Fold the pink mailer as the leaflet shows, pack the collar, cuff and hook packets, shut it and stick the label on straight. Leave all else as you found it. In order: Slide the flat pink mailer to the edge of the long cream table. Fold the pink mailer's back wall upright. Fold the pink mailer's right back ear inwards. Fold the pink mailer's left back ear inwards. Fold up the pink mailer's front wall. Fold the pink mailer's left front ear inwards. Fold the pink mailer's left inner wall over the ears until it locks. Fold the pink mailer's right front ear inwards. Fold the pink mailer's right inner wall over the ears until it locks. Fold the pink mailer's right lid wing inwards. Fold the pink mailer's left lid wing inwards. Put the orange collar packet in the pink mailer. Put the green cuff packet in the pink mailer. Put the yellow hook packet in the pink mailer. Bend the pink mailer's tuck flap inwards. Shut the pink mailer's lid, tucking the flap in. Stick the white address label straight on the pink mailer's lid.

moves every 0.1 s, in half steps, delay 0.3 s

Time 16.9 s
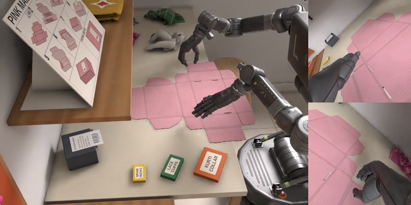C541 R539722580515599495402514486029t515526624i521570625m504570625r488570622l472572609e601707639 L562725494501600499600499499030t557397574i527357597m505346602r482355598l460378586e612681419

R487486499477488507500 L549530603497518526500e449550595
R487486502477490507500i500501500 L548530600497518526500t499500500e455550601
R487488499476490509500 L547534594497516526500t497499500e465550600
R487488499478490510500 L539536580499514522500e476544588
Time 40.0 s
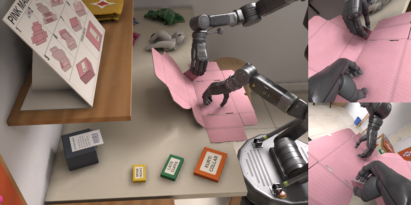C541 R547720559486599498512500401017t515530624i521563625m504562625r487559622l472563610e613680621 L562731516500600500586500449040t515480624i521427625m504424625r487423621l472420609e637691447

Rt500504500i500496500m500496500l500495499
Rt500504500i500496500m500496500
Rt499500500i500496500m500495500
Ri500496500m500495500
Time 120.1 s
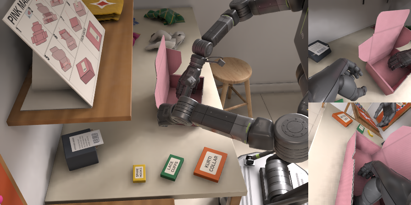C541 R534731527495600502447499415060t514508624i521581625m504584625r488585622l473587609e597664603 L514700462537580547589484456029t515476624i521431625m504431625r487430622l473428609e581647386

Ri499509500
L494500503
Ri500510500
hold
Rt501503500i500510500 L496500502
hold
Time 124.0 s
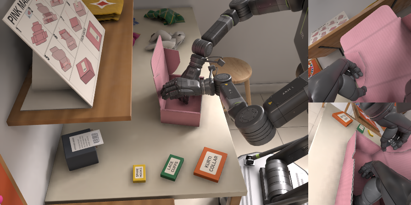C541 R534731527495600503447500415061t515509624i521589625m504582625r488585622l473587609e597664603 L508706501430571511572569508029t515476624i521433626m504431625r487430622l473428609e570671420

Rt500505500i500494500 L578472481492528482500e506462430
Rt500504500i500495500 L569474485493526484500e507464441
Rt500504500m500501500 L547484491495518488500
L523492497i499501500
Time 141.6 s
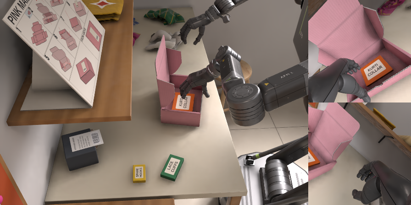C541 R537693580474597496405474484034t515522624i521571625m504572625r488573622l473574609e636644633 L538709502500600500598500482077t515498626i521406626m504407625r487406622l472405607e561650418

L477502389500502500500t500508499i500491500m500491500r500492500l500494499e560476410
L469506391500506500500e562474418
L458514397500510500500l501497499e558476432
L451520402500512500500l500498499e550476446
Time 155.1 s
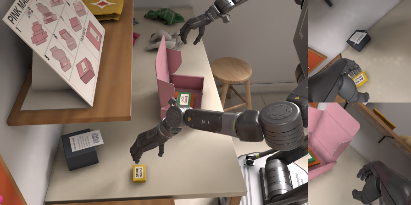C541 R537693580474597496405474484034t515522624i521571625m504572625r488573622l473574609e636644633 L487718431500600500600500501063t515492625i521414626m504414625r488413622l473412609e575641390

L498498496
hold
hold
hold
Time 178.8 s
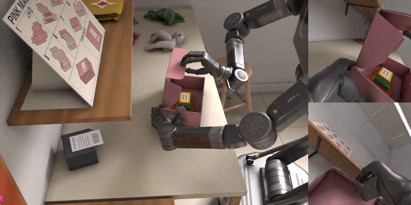C541 R525679512404525516475403504015t515531624i521560625m504561625r487559622l473560609e589673580 L511725491545557569577514438096t515512622i522394624m504394625r488393622l472395602e573674417

R458430469494500459500i500498501e466460464
R457432470493500461500m500501500r500499501l500503500e466456459
R458438473493500461500i500497501
R456454481491500460500
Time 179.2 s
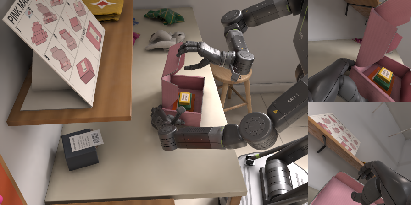C541 R522669506415551514449414508049t515516625i521582624m504577625r487580621l473577609e584668576 L511725491545557569577514438096t515512622i522394624m504394625r488393622l472395602e573674417

R451476488492500458500
R449498500494500459500
R447512508493498461500
R455516510493500468500
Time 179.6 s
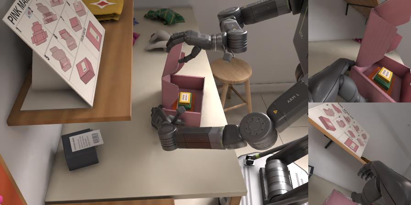C541 R513658500433573512428432512047t515516624i521578625m504578625r487579622l473580609e578659567 L511725490545557569577514438096t515512622i522394624m504394625r488393622l472395602e573674417

R467512509495500476500e493482489
R485504505498500487500
R495500504
hold
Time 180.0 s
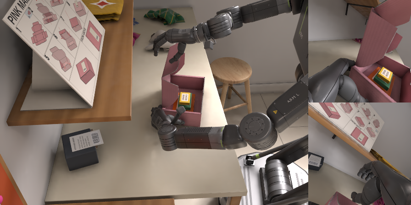C541 R504660500455589508412455515047t515516624i521578625m504578625r487579622l473580609e575655562 L511725491545557569577514438096t515512622i522394624m504394625r488393622l472395602e573674417

hold
hold
hold
hold
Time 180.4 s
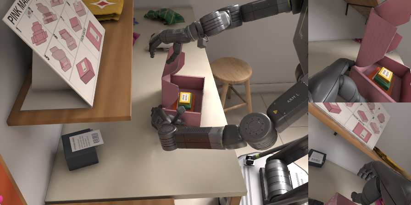C541 R501661500461592507410460515047t515516624i521578625m504578625r487579622l473580609e575654561 L511725491545557569577514438096t515512622i522394624m504394625r488393622l472395602e574674417

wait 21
R513504501
R526512499
R539522497
R549526496498502499500
R554530495499502497500
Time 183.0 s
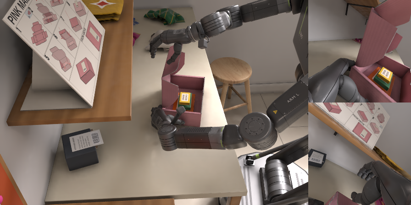C541 R503662500460592507410460515047t515516624i521578625m504578625r487579622l473580609e575654562 L511725490545557569577514438096t515512622i522394624m504394625r488393622l472395602e574674417

R555530493499502495500
R553532492499500490500e509520501
R551534493498500487500
R547538495498500487500
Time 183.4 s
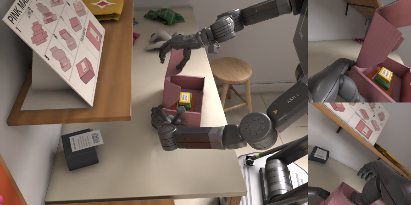C541 R512668499461592507409461516046t516517624i521578625m504578625r487579622l473580609e577659563 L511725491545557569577514438096t515512622i522394624m504394625r488393622l472395602e574674417

R542544495497500485500t499498501
R530550497497500482500
R520554498498500480500t499497501
R504558500497500485500
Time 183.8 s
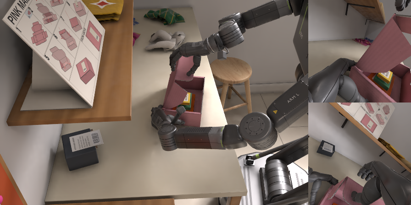C541 R522675497469595505407468517045t516517624i521578625m504578625r487579622l473580609e579664563 L511725491545557569577514438096t515512622i522394624m504394625r488393622l472395602e573674417

R495566504
R508562502501500510500e519528516
R532562498504500525500
R547566495506500534500t500501499
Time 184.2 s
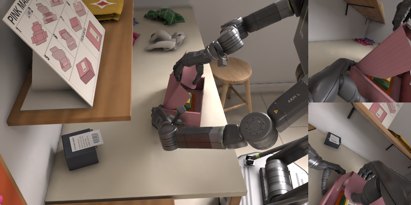C541 R525686496480598504404479517049t514514625i521578625m504578625r487579622l473580609e582669562 L511725490545557569577514438096t515512622i522394624m504394625r488393622l472395602e573674417

R547570495508500535500
R537568496506500529500t500503499
R524558498502500520500t500503500r500499500l500499500
R513540501t500502500i500499500e514514504
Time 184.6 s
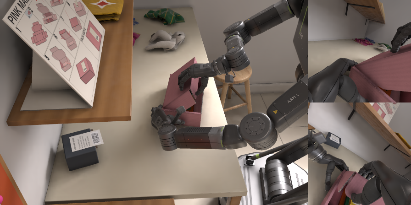C541 R530698495465593506408464516051t515513625i521578625m504579625r487579622l473580609e587676564 L511725491545557569577514438096t515512622i522394624m504394625r488393622l472395602e573674417

R509524501500500500500t500501500i500499500m500499500r500501500l500501500
R506512501500500496500t500501500i500501500m500501500r500502500l500502500 Li499500500
R509510501499500495500t500499500i500502500m500502500r500503500l500503500
R509510501498500492500t500498500i500503500m500503500r500504500l500503500
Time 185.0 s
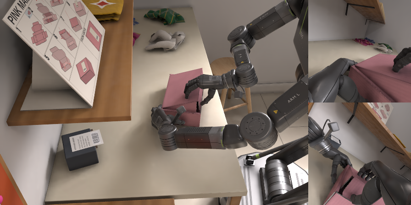C541 R535708495454588508413453516054t514510624i521579625m504579625r487578622l473580609e592682565 L511725491545557569577514438096t515512622i522394624m504394625r488393622l472395602e573674417

R509514501497500489500t500495500i500507500m500507500r500508500l500506500 Li500501500
R509518501498500487500i500508500m500507500l500504500
R509518501496500486500i500508500m500506500
R506518501497500485500m500503500l500502500
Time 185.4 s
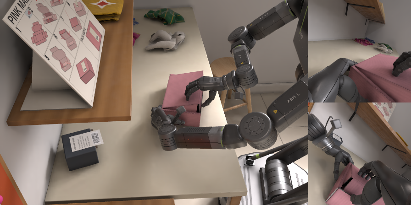C541 R536710494458591507411457516057t514510624i521582625m504583625r487582622l473583609e593683565 L511725491545557569577514438096t515512622i521393624m504394625r488393622l472395602e573674418

R503518502498500487500t501500500l500503500
R501516503498500492500i500498500
R501514503499500495500m500499500
R501508503i500497500
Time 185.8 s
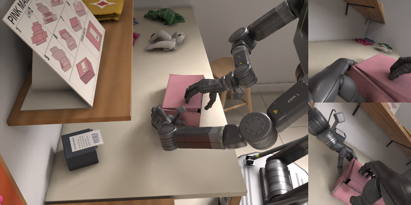C541 R538714494467594506407466516069t514506624i521590625m504590625r487588622l473588609e594684565 L511725490545557569577514438096t515512622i521394624m504394625r488393622l472395602e573674417

R502506501m500499501
Rm500498501
hold
Rm501497500
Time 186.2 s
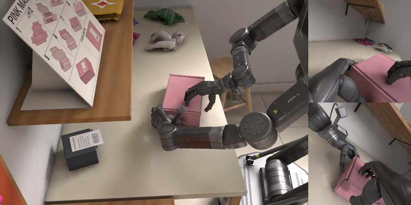C541 R538717494470595506406469516067t515506624i521588625m504590625r487588622l473588610e594685565 L511725491545557569577514438096t515512622i521394624m504394625r488393622l472395602e573674417

hold
hold
Rm500496500
hold
hold
Rm500496500
Rm500495500
hold
hold
Rm500495500
Rm500494500
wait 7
Rm501494500
hold
hold
hold
Rm500495500
hold
hold
hold
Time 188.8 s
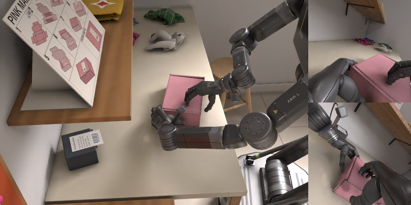C541 R538717494469595506406469516066t515506624i521587625m504587625r487588622l473588610e594685565 L511725491545557569577514438096t515512622i521394624m504394625r488393622l472395602e573674417

hold
hold
hold
Rm500496500
hold
hold
hold
hold
hold
hold
hold
hold
hold
hold
hold
hold
hold
hold
hold
hold
Rm500497499
hold
hold
hold
hold
hold
Rm500497501
hold
hold
hold
hold
hold
hold
hold
hold
hold
hold
hold
hold
hold
hold
Rm500498500
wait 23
Rm500499500
hold
Rm500499501
hold
hold
hold
hold
hold
hold
hold
Rm500499500
hold
hold
hold
R501474505 L495470488500502500500
R501450514499496497500t500503500i500497500m500496500r500498500l499500500e483480518 L491442472
R498444543501484494500t500509500i500492500m500492500r500492500l499494500e485468558 L493420461496500502500
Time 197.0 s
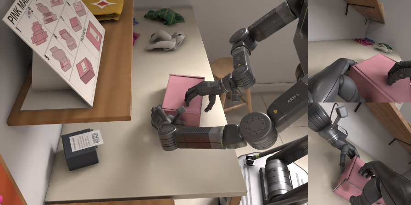C541 R538717494469595506406469516066t515506624i521587625m504587625r487588622l473588610e595685564 L511725490545557569577514438096t515512622i521394624m504394625r488393622l472395602e573674418

R494460573503472490500t500512500i500488500m500488500r500488500l499491500e496464597 L504424461492496502500t500490502i500508502m500503500r500503500l500502501
R491474594503466488500t500512500i500488500m500488500r500488500l500492499e512460623 L510440467482490503500t500485502i500513502m500508500r500508500l500506503
R492480602503464488500t500510500i500489500m500493500r500489500l500492499e521454626 L512462472475486504500t500482501i500516501m500512500r500511500l500508504
R491480603504462486500t500504500i500495500m500494500r500494500l500497500e531444622 L509472473468484507500t500487500i500511500m500512500r500511500e509438441
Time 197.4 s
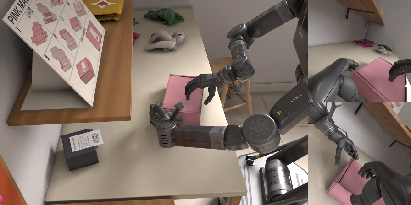C541 R538710499472596505405472510056t515511624i521582625m504582626r487583622l473584610e592682569 L509714485545558568577514437096t515512623i521395624m504394625r488393622l472396602e573670411

R490482601504462486500t500502500i500496500r500496500l500495500e536438613 L507478472466484506500t500488500i500510500m500512500r500511500l501506503e506434450
R488482600502462485500i501500500m500499500l500496500 L507480472466484506500t500487500i500511500m500512500r500511500l501509503e504432458
R490484601502462485500t500505499i500496499m500499499 L508482475468484507500t500484500i500511500m500512500r500511500l500513503e505434464
R490482601502462485500t500501500i500499500m500499500l500499500 L510478476467484509500i500511500m500512500r500511500l500516502
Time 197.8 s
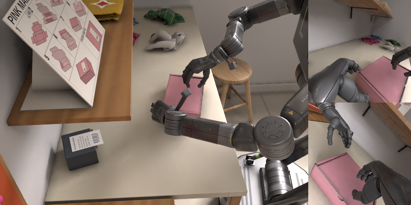C541 R536706519480598501403481484034t515522624i521571625m504571626r487571622l473576609e596673594 L511707478537571560582505443068t515493624i521412625m504407625r488406622l472403606e576659397

R490482601504462486500t500503500i500498500m500498500 L510478476465484508500t500498500m500512500r500512500l500513500
R491482599504462486500t500508499i500496500m500497500 L507482476467482509500t500499500i500506500m500511500r500512500l500511500
R490484596504464486500t500501500i500501500m500501500 L502486476469482510500t500499500i500505500m500505500r500505500l500504500
R494486578502470489500m500501500 L501492478470482512500m500503500r500505500l500504500
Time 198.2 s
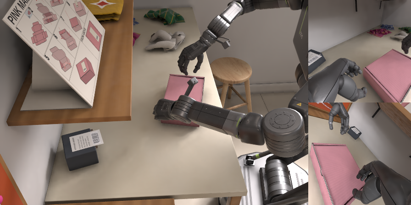C541 R533703538490600499409491459030t515524624i521568625m504569625r487570622l473572609e604659613 L512704472527585545588497453039t515477624i521425626m504422625r488420622l472419609e577646389

R496490555501478491500 L498496480470482515500t501500500l500502500
R499494530500486496500 L497500482471482518500t501495499i500504499m500503499
Rt500499500 L496502484473484519500t500499500i500501500m500501500
L493504484472484521500i500499500
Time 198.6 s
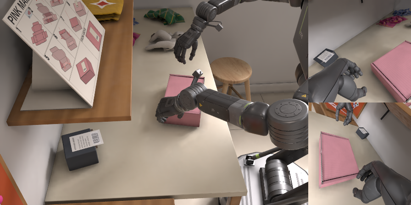C541 R532700556499600500420499440028t515526624i521569625m504569625r487570622l473572609e610649621 L512703467516595529593495465031t515477624i521431626m504430625r488429622l473427609e577636387

R504498498 L493504484473484519500
L495502488478486517500
L497500494486490513500e491502511
L499500497492494507500
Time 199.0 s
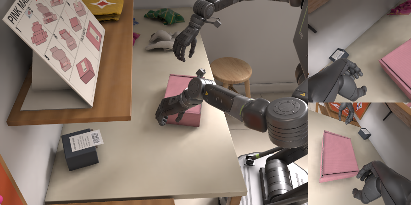C541 R531700559500600500423500436029t515525624i521569625m504569625r487570622l473572609e611648622 L510704463501599511597502476029t515475624i521432626m504431625r488430622l473428609e576635388

hold
hold
hold
hold
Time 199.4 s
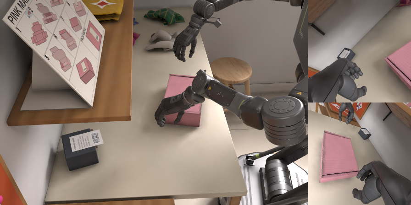C541 R532700559500600500423500436029t515525624i521569625m504569625r487570622l473572609e611647622 L508704461493600501598507482030t515476624i521431626m504431625r488430622l473428609e575636390

hold
L501498498
R501498498
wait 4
R503496499e497502501 Le499502497
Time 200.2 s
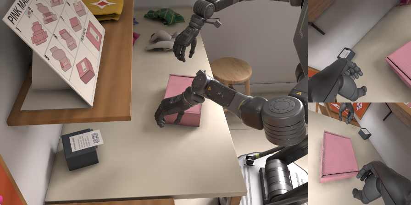C541 R531700558500600500423500436029t515525624i521569625m504569625r487570622l473572609e611648622 L508705461493600501598507482030t515476624i521431626m504431625r488430622l473428609e575636390

Re496508502 Le499506497
R503496499e498514503 L503496499e500512496
Re496518502 Le501514494
Re495520504 Le500518493
Re494526506 Le500524493
Re494528506 Le500526493
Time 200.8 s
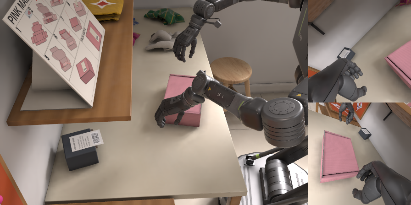C541 R532700558500600500423500436029t515525624i521569625m504569625r487570622l473572609e611649623 L508705461493600501598507482030t515476624i521431626m504431625r488430622l473428609e575637389

Re493528505 Le500526493
Re493528505 Le500526493
Re493528505 Le500528493
Re493526505 Le497526494
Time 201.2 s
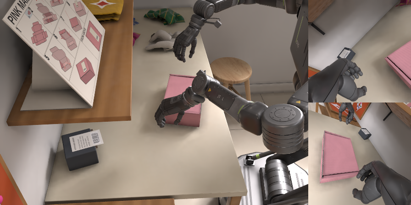C541 R532700558500600500423500436029t515525624i521569625m504569625r487570622l473572609e610654624 L509705461493600501598507482030t515476624i521431626m504431625r488430622l473428609e575642388

Re490526506 Le497528494
Re491526504 Le496526495
R502498501e492522502 L501500498e498520496
R500498500e495514501 Le499512497
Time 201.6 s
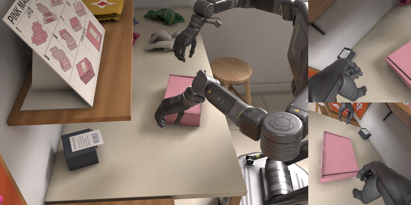C541 R531700558500600500423500437029t515525624i521569625m504569625r487570622l473572609e608659625 L508704461493600501598507482030t515476624i521431626m504431625r488430622l473428609e574647387

R503502499e494510499
hold
hold
hold
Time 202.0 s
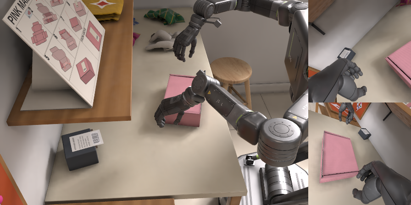C541 R531700558500600500423500436029t515525624i521569625m504569625r487570622l473572609e607664625 L508705461493600501598507482030t515476624i521431626m504431625r488430622l473428609e574651386

L502500501
hold
hold
L493500500500498504500
L478502499498494511500
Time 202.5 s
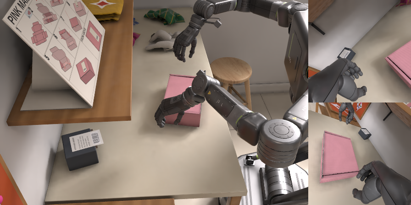C541 R531700558500600500423500436029t515525624i521569625m504569625r487570622l473572609e607664625 L508705461493600501598507482030t515476624i521431626m504431625r488430622l473428609e574652386

L458506496499490518500
L437510493498484527500
L422512494497480533500
L420512495498480536500
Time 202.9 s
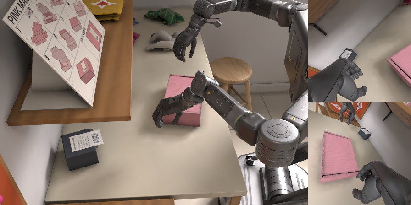C541 R532700558500600500423500436029t515525624i521569625m504569625r487570622l473572609e607664625 L505705461489599500598511484030t515476624i521431626m504431625r488430622l473428609e573652386

L420512495498480536500e472528537
L422514494499480534500e470526540
L421514496499480534500
L420514495498480536500
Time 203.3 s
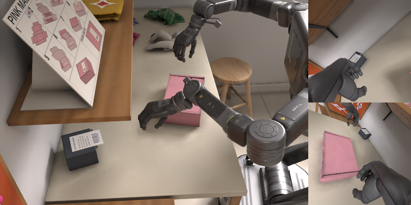C541 R531700558500600500423500436029t515525624i521569625m504569625r487570622l473572609e607664625 L489707459468595496595532497030t515476624i521431626m504431625r488430622l473428609e569657391

L418512494496480535500
L418514494496478535500
L420514495498478536500e470540575
L419514497498480536500e472538583
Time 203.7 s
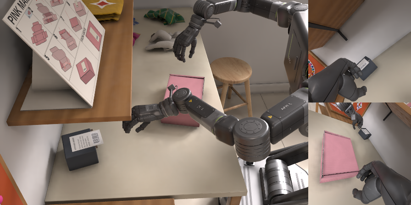C541 R531700558500600500423500436029t515525624i521569625m504569625r487570622l473572609e607665625 L472710458448585489584553508030t515476624i521431626m504431625r488430622l473428609e563663400

L429510495498482531500e476534581
L446510497498486524500
L470504496498492515500
L488500497
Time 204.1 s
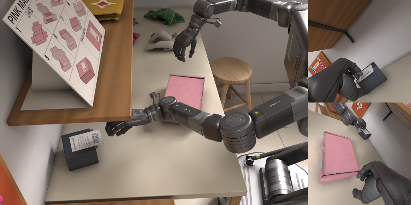C541 R531700558500600500423500436029t515525624i521569625m504569625r487570622l473572609e607664625 L454713457432570479568571518030t515476624i521431626m504431625r488430622l473428609e557671414

hold
hold
hold
hold
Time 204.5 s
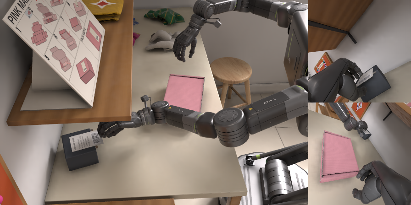C541 R531700558500600500423500436029t515525624i521569625m504569625r487570622l473572609e607665626 L448714456427564475561577520030t515476624i521431626m504431625r488430622l473428609e555676423

hold
L501498498
hold
L501498498
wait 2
L493498496
L483498493
L472496488
L466496487
